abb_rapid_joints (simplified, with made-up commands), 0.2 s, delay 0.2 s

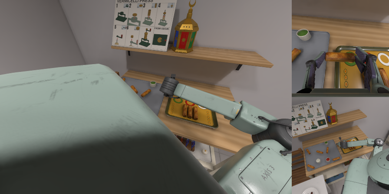R joints 11 97 -84 124 -129 83 76, 627 415 97, 63 42 -66, 61 -79 9, 84. Torso joints 618. Base. Head 58 42. Camera 200 71 514, 39 63 -67, 85 -53 0
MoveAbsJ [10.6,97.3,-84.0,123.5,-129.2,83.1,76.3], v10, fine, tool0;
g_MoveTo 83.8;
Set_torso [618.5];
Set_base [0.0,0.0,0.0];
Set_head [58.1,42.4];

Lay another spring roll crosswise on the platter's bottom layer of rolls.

MoveAbsJ [28.2,95.2,-81.3,131.1,-126.9,76.9,67.5], v400, fine, tool0;
g_MoveTo 82.7;
